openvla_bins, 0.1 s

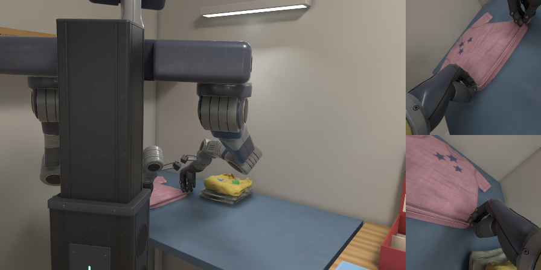R -68 237 1470, -7 98 18, -62 -18 76, 0, tips 15 49 120, 23 55 125, 4 57 126, -13 50 122, -27 51 109. L -217 260 1278, -6 98 19, 47 19 -86, 0, tips 16 -50 119, 17 -58 125, 4 -54 123, -12 -53 122, -27 -54 110. Base. Camera 484, 4 -99 -16

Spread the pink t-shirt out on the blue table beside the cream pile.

127 123 127 130 128 130 0 128 128 128 128 128 128 128 127 127 128 128 128 128 128 128 127 124 127 130 129 129 0 128 128 128 128 128 128 128 128 128 128 128 128 128 128 128 128 128 128
